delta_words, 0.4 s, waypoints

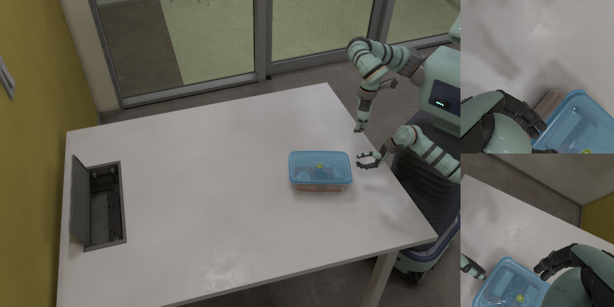R 405 964 1140, 7 86 51, -30 51 -81, 65, tips 13 0 105, 17 78 106, 3 78 105. L 441 1190 1164, -99 11 8, -10 -99 10, 25, tips 13 -21 104, 18 -58 106, 3 -58 105. Base. Camera 1316, -4 69 72, 100 5 0

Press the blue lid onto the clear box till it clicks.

R left 41 down 63 away 14 tipnear 1 ccw 5 tipright 2 close 15t500508500i500493500m500492500 L left 1 up 14 away 1 tipaway 0t500500500i500500500m500501500
